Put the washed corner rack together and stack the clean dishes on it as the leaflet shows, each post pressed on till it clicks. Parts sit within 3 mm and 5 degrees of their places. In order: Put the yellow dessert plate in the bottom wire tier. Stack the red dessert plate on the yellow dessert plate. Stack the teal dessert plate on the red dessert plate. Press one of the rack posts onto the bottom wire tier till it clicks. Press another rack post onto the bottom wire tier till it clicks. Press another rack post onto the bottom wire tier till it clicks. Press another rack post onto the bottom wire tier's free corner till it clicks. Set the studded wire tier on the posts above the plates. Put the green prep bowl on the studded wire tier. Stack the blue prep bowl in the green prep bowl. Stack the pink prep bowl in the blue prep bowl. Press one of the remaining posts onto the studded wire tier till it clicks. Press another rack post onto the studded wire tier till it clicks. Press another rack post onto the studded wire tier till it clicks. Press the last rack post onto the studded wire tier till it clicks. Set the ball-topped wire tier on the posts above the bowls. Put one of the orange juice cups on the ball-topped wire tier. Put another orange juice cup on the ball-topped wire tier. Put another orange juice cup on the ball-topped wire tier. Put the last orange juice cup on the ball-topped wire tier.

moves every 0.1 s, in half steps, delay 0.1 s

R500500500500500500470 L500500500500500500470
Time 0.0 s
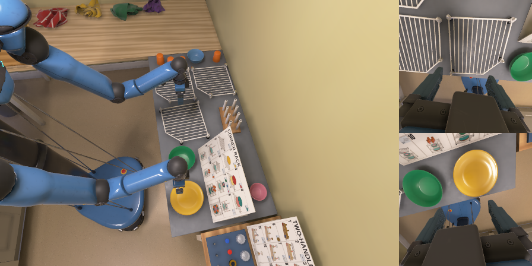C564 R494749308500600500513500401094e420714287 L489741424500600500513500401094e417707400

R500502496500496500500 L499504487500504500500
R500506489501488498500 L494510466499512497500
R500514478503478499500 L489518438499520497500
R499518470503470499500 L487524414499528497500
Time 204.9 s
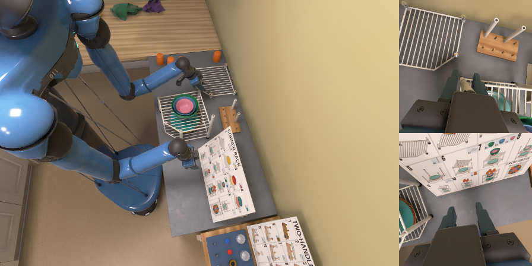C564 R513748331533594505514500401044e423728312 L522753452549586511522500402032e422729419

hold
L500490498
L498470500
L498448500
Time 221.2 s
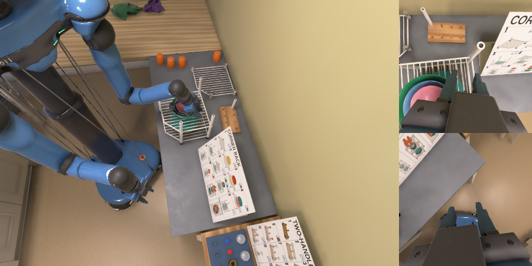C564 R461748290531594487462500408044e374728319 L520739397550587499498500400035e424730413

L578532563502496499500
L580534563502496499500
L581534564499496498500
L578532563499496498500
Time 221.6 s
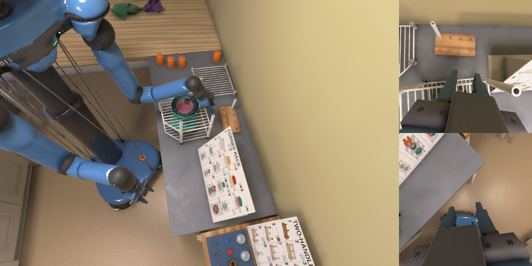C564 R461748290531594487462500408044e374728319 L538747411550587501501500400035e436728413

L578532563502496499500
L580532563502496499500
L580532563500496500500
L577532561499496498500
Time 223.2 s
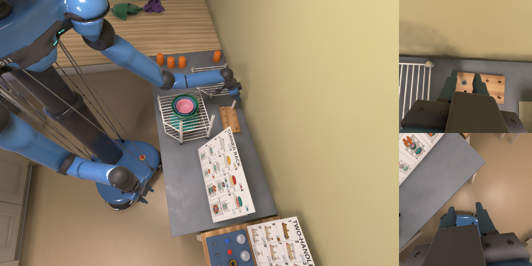C564 R461748290531594487462500408044e374728319 L579764444550587504508500400035e471711425

L504542499
L502554499501500497500
L500558500
L497554499500500500500
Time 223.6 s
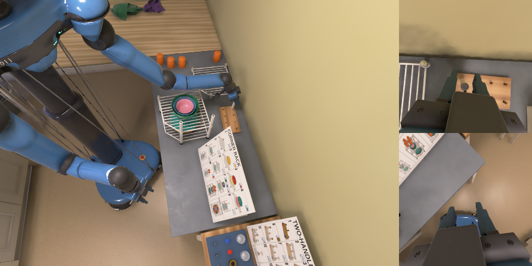C564 R461748290531594487462500408044e374728319 L579775444550586504508500400035e473710425

L500542500
L500530500
L498518501
hold
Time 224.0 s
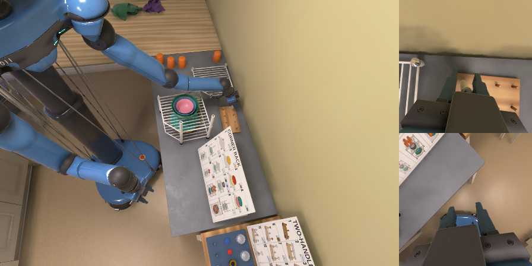C564 R461748290531594487462500408044e374728319 L580784444550586504508500400035e475708426

hold
L500498500500500500465
hold
hold
L500500500
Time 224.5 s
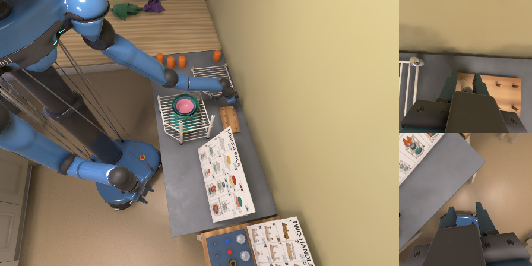C564 R461748290531594487462500408044e374728319 L579784444550586504508500400035e476708426

hold
hold
R499498496 L500496500
R493486481496504495500 L500476500
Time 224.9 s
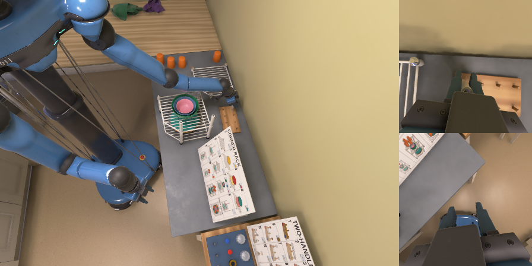C564 R461748290531594487462500408044e374728319 L579784444550586504508500400019e476708426

R488472460492508490500 L500454500
R479458435488514485500 L497440497
R472446417485518482500 L495432487500502500500
R469440409484518480500 L491432463500512500500
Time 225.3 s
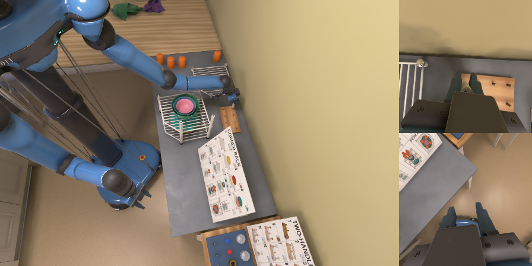C564 R458743282537591480456498410044e372729319 L579775443550586504508500400019e473710425

R471438408484518478500 L487432439500520500500
R471438408484520478500 L482430426500524500500
R471438406484520480500 L483426423500526500500
R471438406482520481500 L482424421498526501500
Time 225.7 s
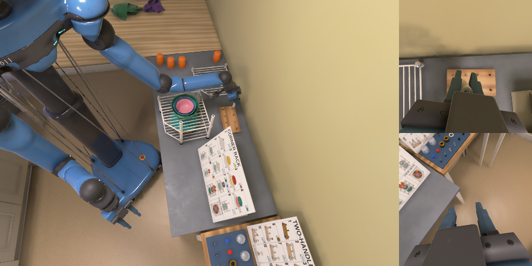C564 R452729261547581464443496418044e370729317 L576760432551586498495501400019e468715421

R471436408482520479500 L482424419498526501500
R469436409482520479500 L482426419500526500500
R469438409484520480500 L480426420501526502500
R469436409484518480500 L480424420501526502500
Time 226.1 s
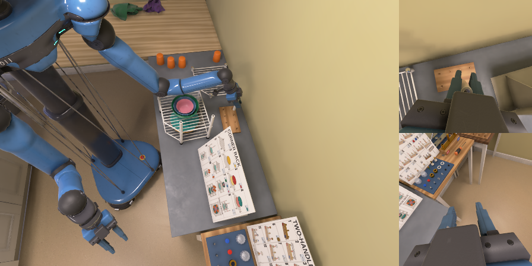C564 R445715240552567447431496428044e371728312 L572743414549586488476500403019e467715417

R469440413482518481500 L482424421498526501500
R475452430486516484500 L481426424498526501500
R482466451491510488500 L475434426500526500500
R491480476495506493500 L457456435500524500500
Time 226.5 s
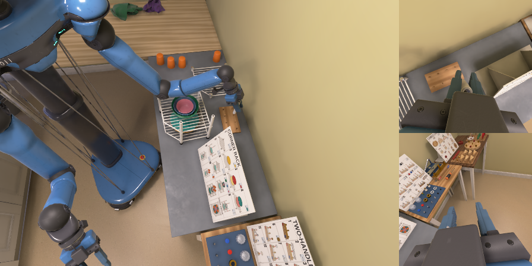C564 R439702222552553433422499438044e373727306 L567726397546586479458500409019e470713412

L439478443498524501500
L421494446498526501500
L408504446500526500500
L402508446500526500500
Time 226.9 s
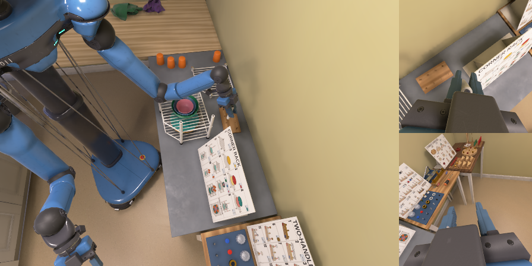C564 R438700219552550431420500440044e373727305 L554720384541586471441500419019e466716408

L401510444499526503500
L403510443499526503500
L404510445501526502500
L404508447500526500500
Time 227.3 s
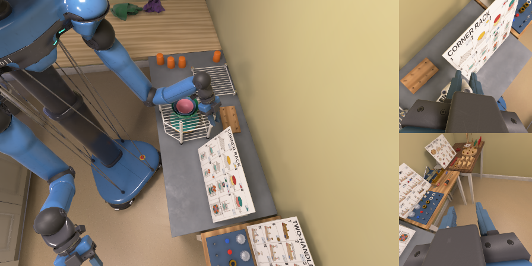C564 R437700219552550431420500440044e373727305 L533722371534586463427500432019e453722406

L402508446498526501500
L402508446499526503500
L402508446501526502500
L402510446500526500500
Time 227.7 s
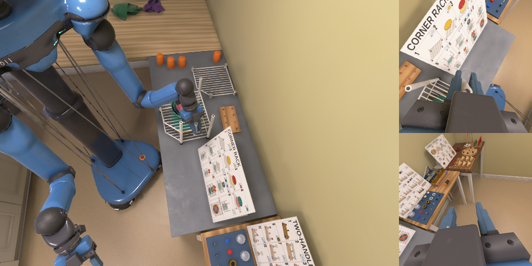C564 R438700219552550431420500440044e373727305 L511724360527586457415500448019e440727406

L404510445498526501500
L404508445499526503500
L402508446499526503500
L403508448498526501500
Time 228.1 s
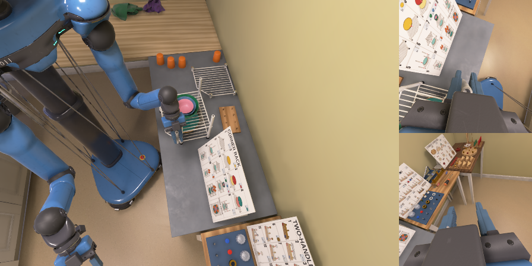C564 R437700219552550431420500440044e373727305 L489725348518587453406500465019e429729407

L403508448498526501500
L400508447500526500500
L402508446500526500500
L402510446499526503500
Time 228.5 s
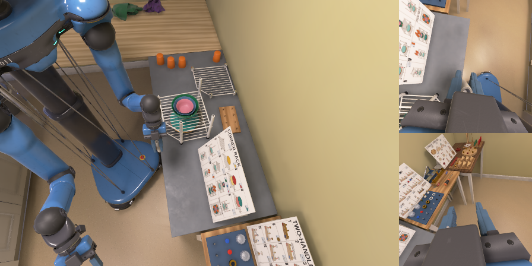C564 R437700219552550431420500440044e373727305 L467727336509587451401501484019e422730409

L405510449499526503500
L424506459499520503500
L447504470499514503500
L473502484
